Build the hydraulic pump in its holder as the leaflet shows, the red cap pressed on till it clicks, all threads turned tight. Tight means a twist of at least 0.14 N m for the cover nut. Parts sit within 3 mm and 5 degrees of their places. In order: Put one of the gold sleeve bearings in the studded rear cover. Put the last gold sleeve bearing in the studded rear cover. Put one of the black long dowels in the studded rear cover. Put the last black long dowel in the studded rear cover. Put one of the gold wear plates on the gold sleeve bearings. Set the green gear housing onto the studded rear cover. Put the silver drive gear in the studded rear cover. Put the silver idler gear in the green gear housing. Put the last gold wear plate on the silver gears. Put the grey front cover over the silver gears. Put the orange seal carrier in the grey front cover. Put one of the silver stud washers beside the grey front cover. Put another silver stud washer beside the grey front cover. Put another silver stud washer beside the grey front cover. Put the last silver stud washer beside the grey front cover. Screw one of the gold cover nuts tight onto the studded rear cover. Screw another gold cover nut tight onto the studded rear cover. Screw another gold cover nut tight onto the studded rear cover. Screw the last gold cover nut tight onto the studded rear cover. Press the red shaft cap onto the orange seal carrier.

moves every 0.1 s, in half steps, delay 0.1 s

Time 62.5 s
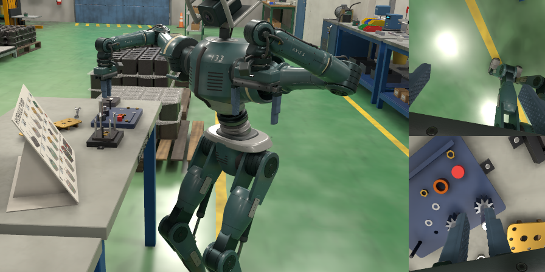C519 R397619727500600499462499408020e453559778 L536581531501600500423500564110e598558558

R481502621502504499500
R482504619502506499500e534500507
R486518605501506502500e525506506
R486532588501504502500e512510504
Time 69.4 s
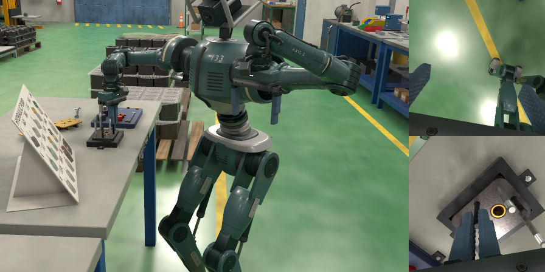C519 R414634673501600499448499415006e414582749 L536581531501600500423501564110e598558558

R499514498
R500508500
R500502500
hold
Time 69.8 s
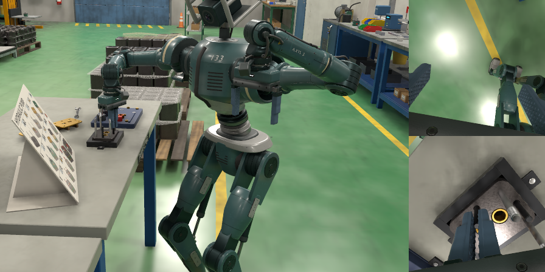C519 R414637673501600499448499415006e414582749 L536581531501600500423501564110e598558558

hold
R500500500500500500511
hold
hold
hold
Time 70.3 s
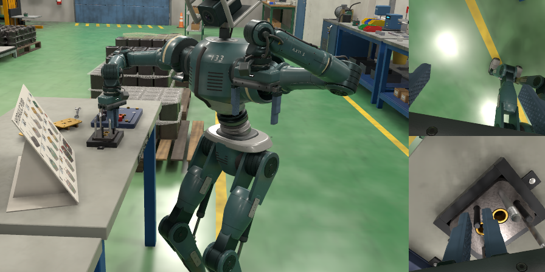C519 R414637673501600499448499415017e414582749 L536581531501600500423501564110e598558558

hold
hold
R500482500
R498462501500502500500
R494436500500504500500
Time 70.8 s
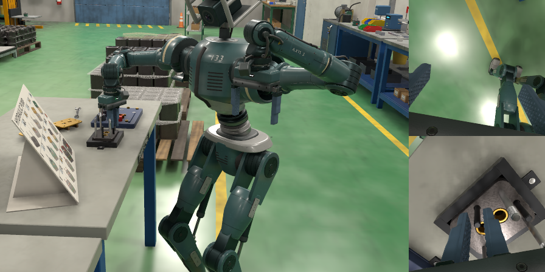C519 R414636673501600499448499415017e414582749 L536581531501600500423501564110e598558558

R485420501500508500540
R467430503500518500540
R446454504502530499540
R421484504502544499540e495492498
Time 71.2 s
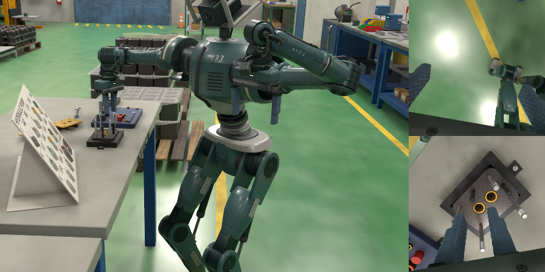C519 R411621673500600499442499419031e413579748 L536581531501600500423501564110e598558558

R403510507500556500540e498500494
R389526509500562500540e494508489
R384540509500566500540
R379540506501568502500
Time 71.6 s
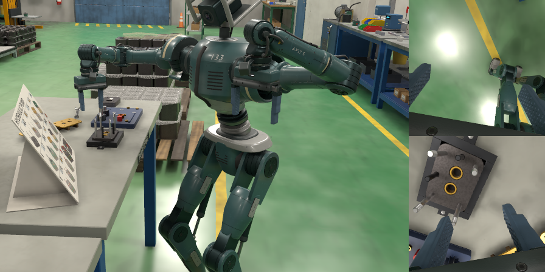C519 R391621675501600499415501448067e412579746 L536581531501600500423501564110e598558558

R378540509501568502500
R379542511501566502500
R378542509501566502500
R382544508501566502500
